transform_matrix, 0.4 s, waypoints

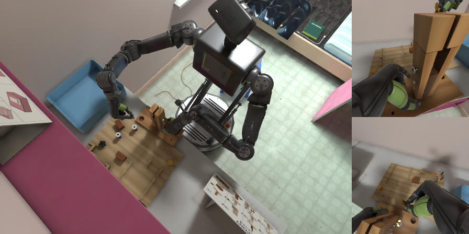R 539 -163 259, -39 49 -78, 92 12 -38, 0, tips 15 39 125, 16 52 126, 6 44 68, -10 42 60, -21 41 54. L 417 -51 86, 7 -57 -82, -99 -13 1, 43, tips 15 -7 124, 16 -87 125, 6 -44 74, -10 -40 66, -21 -39 59. Base. Camera 681 259 1261, -27 -24 -93, -67 74 1
right matrix: 0.096 0.917 -0.387 0.539 0.864 0.116 0.490 -0.163 0.494 -0.382 -0.781 0.259; gripper: 0.000; thumb: 0.015 0.039 0.125; index: 0.016 0.052 0.126; middle: 0.006 0.044 0.068; ring: -0.010 0.042 0.060; little: -0.021 0.041 0.054
left matrix: 0.108 -0.992 0.070 0.417 -0.812 -0.129 -0.570 -0.051 0.574 0.005 -0.819 0.086; gripper: 0.043; thumb: 0.015 -0.007 0.124; index: 0.016 -0.087 0.125; middle: 0.006 -0.044 0.074; ring: -0.010 -0.040 0.066; little: -0.021 -0.039 0.059
base: 0.000 0.000 0.000

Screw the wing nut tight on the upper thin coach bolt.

right matrix: 0.324 0.876 -0.356 0.485 0.589 0.107 0.801 -0.178 0.740 -0.469 -0.481 0.189; thumb: 0.016 0.047 0.122; index: 0.017 0.047 0.125
left matrix: 0.108 -0.992 0.070 0.417 -0.812 -0.129 -0.570 -0.052 0.574 0.005 -0.819 0.086; index: 0.015 -0.087 0.126; middle: 0.006 -0.044 0.073
